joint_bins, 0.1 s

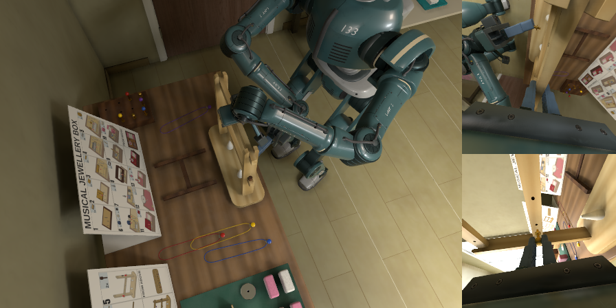R joints 83 -8 -123 99 -4 -97 24, 475 119 169, 98 20 -7, -4 -13 -99, 12. L joints 90 23 -63 74 103 -100 -52, 509 53 328, -12 -41 -90, 95 -30 1, 13. Torso joints 367. Base. Camera 796 449 1097, -24 -36 -90, -81 58 -2

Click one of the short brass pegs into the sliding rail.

128 129 128 127 128 130 128 1 128 128 128 128 128 128 128 1 128 128 128 128
